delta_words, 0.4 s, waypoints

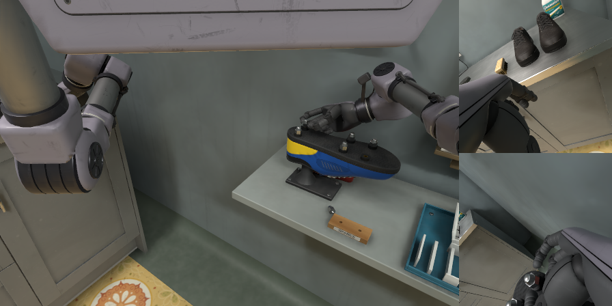R 196 382 717, -90 36 -25, -12 35 93, 18, tips 16 23 108, 23 69 109, 5 43 74, -11 40 66, -27 37 59. L -409 367 732, -4 99 10, 92 7 -38, 96, tips 15 12 123, 26 -105 124, 5 -106 125, -16 -106 122, -40 -102 103. Base. Camera 1320, 0 54 84, 100 1 0

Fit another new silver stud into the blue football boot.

R up 16 tipaway 0 open 1t500499500i500500500m500500500r500500500l500500500 B500500500
